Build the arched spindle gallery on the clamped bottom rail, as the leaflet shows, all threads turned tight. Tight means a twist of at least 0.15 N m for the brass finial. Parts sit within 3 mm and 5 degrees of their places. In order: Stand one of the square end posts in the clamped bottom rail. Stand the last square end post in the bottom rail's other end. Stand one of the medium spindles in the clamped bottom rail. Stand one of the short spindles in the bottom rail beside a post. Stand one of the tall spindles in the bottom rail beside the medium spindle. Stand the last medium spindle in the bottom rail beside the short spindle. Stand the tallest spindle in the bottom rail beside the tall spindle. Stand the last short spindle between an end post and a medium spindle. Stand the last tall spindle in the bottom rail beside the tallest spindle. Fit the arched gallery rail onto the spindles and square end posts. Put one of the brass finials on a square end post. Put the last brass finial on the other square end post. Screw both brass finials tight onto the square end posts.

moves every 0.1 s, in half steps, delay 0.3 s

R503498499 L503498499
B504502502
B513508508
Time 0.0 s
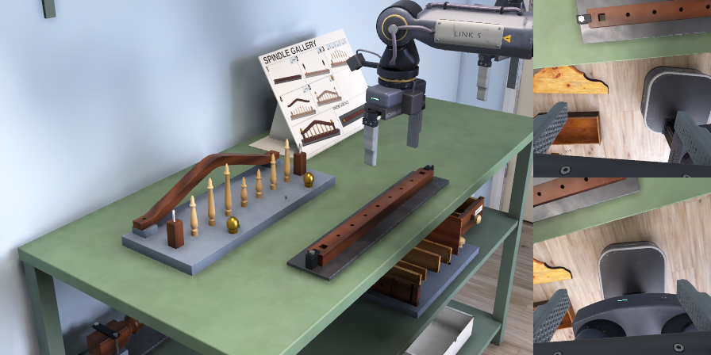C525 R622613604500600500573500568110e700559604 L554618533500600500573500568110e625560500

R501500503 B526517516
B537525524
B545530529
B550533532
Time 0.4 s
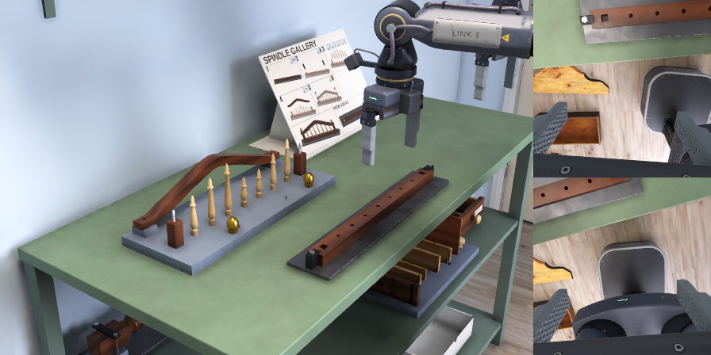C525 R618612604500600500572500569110e697559605 L552618532500600500572500569110e624560500

L502498501 B552535533
B550534532
B543528527
B533522521
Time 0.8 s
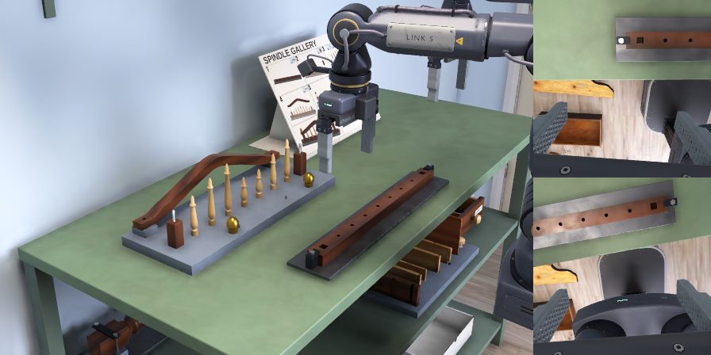C525 R591613603500600500566500575110e672559610 L531618525500600500567500575110e607560500

B522514515
B509506506
hold
hold
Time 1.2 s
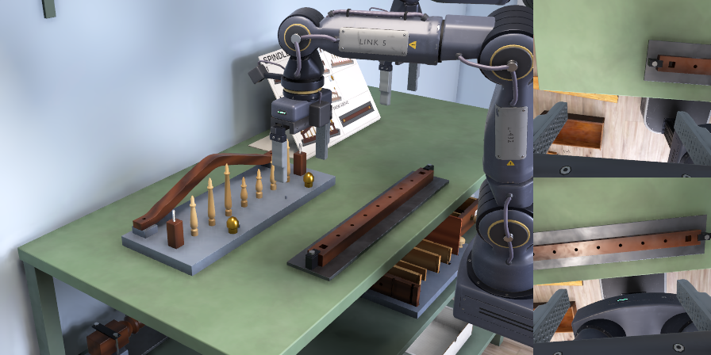C525 R567613599501600500561500579110e646559613 L512618518500600500561500579110e590560498

hold
hold
hold
hold
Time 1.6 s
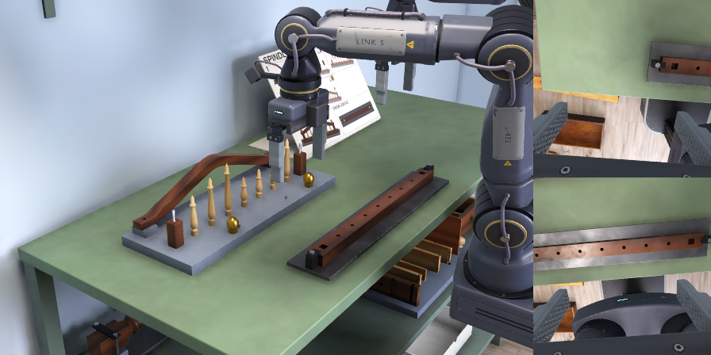C525 R566613599500600500560500580110e643559613 L512618517500600500560500580110e588560497

R501500504500500500460 L499500504500500500460
R481514519504500506460 L475512517504500506460
R457528538509500511460 L449526533509500511460
R439542555511500517500 L425540546511500517500
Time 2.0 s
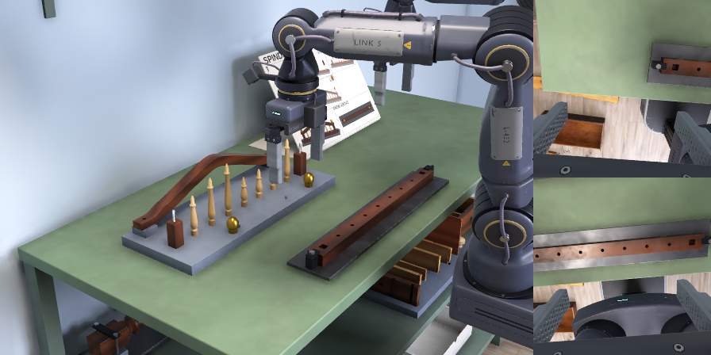C525 R565613599500600500560500580110e642559613 L511618517500600500560500580110e587560497

R430546563513500519500 L412544555513500519460
R426550568514500520460 L407546557514500520460
R426548568514500520464 L409546556514500520500
R426548568514500520500 L409546556514500520500
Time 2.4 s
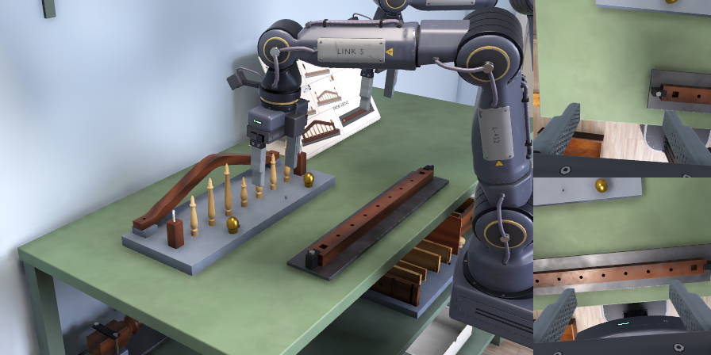C525 R556619607492600506560500580087e639560613 L499625525492600506561500580077e581561499

R426548570516500522500 L406546559516500520500
R424548567516500522500 L406544559516500522500
R424548567514500522500 L407544557516500522500
R429544565514500520500 L409542556514500520500
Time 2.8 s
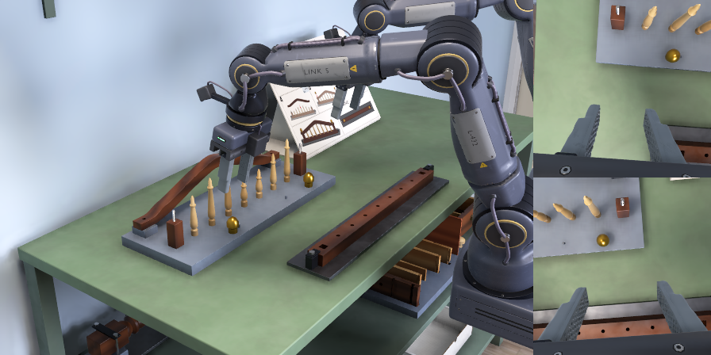C525 R540630621480597516560500580065e631564615 L480634536480597515561500580045e568565504

R432542564514500520500 L412542555514498520500
R446532547511500517500 L430532546511500517500
R462522536507500511500 L451522532508500513500
R478512520504500508500 L470512519506500508500
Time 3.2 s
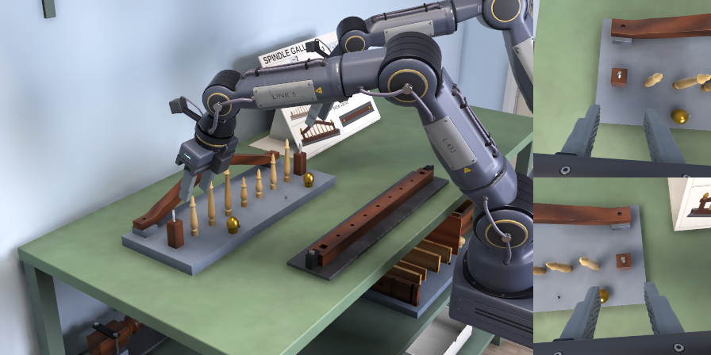C525 R525640635467591525560500580044e622569616 L461644547468591525560499580045e555572509

R489506513503500505500 L483506511
R496502505 L494502506501500503500
hold
hold
